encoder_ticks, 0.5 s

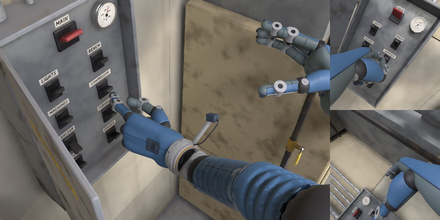R joints 95 48 48 122 -36 94 25, 743 -248 1475, 84 53 12, 48 -83 28, 154, tips 26 -17 196, 37 167 199, 7 168 200, -22 168 194. L joints 95 -13 17 57 10 41 45, 1004 -90 1261, 60 -69 -40, -79 -60 -16, 0, tips 56 -124 151, 51 -176 193, 9 -65 103, -19 -60 95. Torso joints 624. Camera 502 426 2004, 44 -53 -72, -77 -63 -1
3124,2591,2598,3439,1633,3115,2331,154,26,-17,196,37,167,199,7,168,200,-22,168,194,3132,1904,2246,2698,2156,2512,2565,0,56,-124,151,51,-176,193,9,-65,103,-19,-60,95,624

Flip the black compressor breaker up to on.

3127,2592,2599,3440,1636,3112,2329,154,26,-17,196,37,167,199,7,168,200,-22,168,194,3225,1933,2286,2977,2139,2695,2576,0,56,-124,151,50,-176,193,9,-64,104,-19,-61,95,622
